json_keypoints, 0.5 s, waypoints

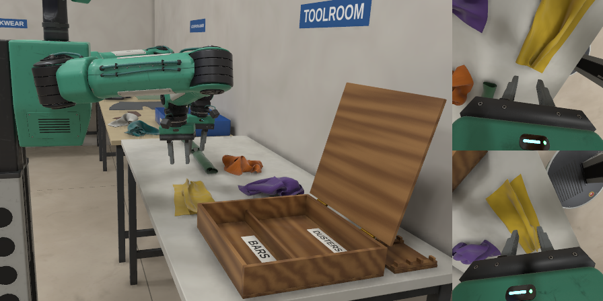R 422 -74 997, 9 1 -100, -93 35 -8, 40. L 510 88 998, -8 1 -100, -97 -22 7, 40. Base. Camera 175 -1433 1378, 28 93 -24, 96 -28 4
{"right": {"points": [411.2, -74.6, 1116.2, 449.9, -84.3, 999.1, 393.8, -63.2, 994.3]}, "left": {"points": [519.5, 87.1, 1117.5, 480.8, 81.7, 1000.1, 539.5, 94.8, 995.6]}, "base": [0.0, 0.0, 0.000]}

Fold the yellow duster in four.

{"right": {"points": [413.3, -129.1, 1100.8, 447.9, -121.4, 982.2, 388.9, -132.5, 979.5]}, "left": {"points": [494.2, 84.0, 1108.0, 460.3, 96.4, 989.7, 516.9, 75.6, 986.7]}, "base": [0.1, -0.1, 0.000]}
